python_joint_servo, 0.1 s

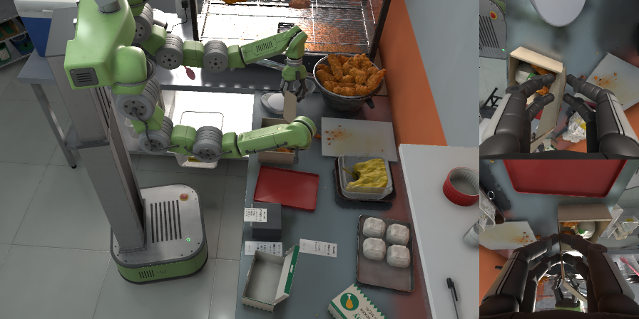R joints 12 10 54 47 165 134 -35, 603 -170 167, 15 53 -84, -96 27 0, 0, tips 18 -6 146, 18 8 146, -18 12 145, -18 -3 145. L joints -7 37 31 41 142 136 -35, 653 74 168, 1 -22 -97, 100 10 -1, 15, tips 18 16 146, 18 -15 146, -18 -15 147, -18 15 147. Torso joints 665. Base. Camera 225 -1218 1391, 10 63 -77, 99 -16 -1
right.servo_j([0.213, 0.173, 0.948, 0.825, 2.876, 2.343, -0.607])
right.gripper.move(0.000)
right.move_thumb(0.018, -0.006, 0.146)
right.move_index(0.018, 0.008, 0.146)
right.move_middle(-0.018, 0.012, 0.145)
right.move_ring(-0.018, -0.003, 0.145)
left.servo_j([-0.119, 0.649, 0.550, 0.717, 2.477, 2.381, -0.605])
left.gripper.move(0.015)
left.move_thumb(0.018, 0.016, 0.146)
left.move_index(0.018, -0.015, 0.146)
left.move_middle(-0.018, -0.015, 0.147)
left.move_ring(-0.018, 0.015, 0.147)
torso.move(0.665)
base.move(0.000, 0.000, 0.000)

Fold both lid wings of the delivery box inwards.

right.servo_j([0.214, 0.173, 0.949, 0.825, 2.875, 2.344, -0.608])
right.move_thumb(0.018, 0.003, 0.142)
right.move_index(0.018, -0.004, 0.141)
right.move_middle(-0.018, 0.002, 0.142)
right.move_ring(-0.018, 0.005, 0.141)
left.servo_j([-0.119, 0.648, 0.551, 0.718, 2.476, 2.382, -0.606])
left.move_thumb(0.018, 0.016, 0.147)
left.move_index(0.018, -0.014, 0.146)
left.move_middle(-0.018, -0.016, 0.147)
left.move_ring(-0.018, 0.015, 0.146)
